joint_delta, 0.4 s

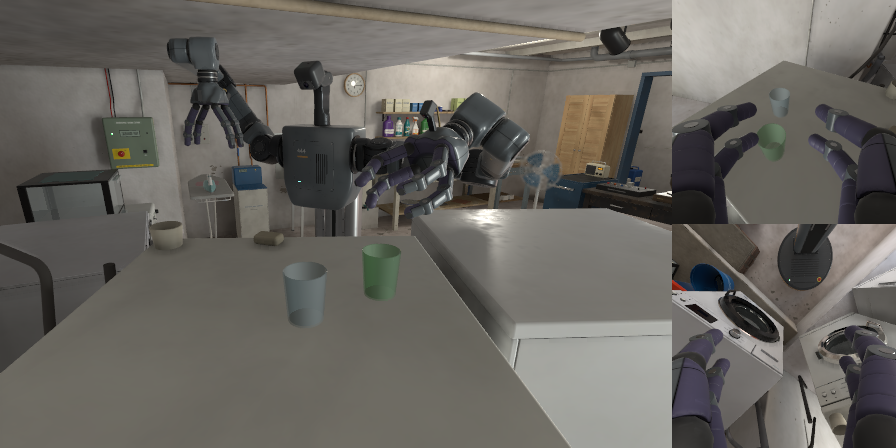R joints 16 136 15 116 -36 95 118, 379 -233 1539, 0 0 -100, 0 100 0, 151, tips 22 -87 176, 22 87 176, -22 87 176, -22 -87 176. L joints 74 80 -56 81 -61 51 -130, 766 446 1515, 80 -43 -43, -49 -87 -5, 74, tips 22 49 176, 22 -44 175, -22 -44 175, -22 44 175. Torso joints 872. Camera 1338 590 1655, -88 -36 -31, -38 92 1

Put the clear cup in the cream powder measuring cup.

R499500500500500500500500 L644302426376175519787506t500501500i500495500m500495500r500505500
